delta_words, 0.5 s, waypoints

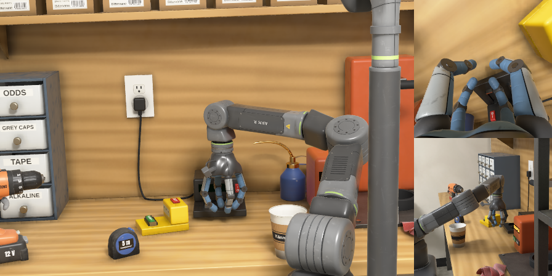R 27 557 1810, 0 100 0, -28 0 96, 40, tips 0 -28 147, 28 0 147, 0 28 147, -28 0 147. Camera 611, -1 20 98, 100 4 0

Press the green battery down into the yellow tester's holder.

R down 27 away 1 tipaway 0 close 1t500500500i500500500m500500500r500500500
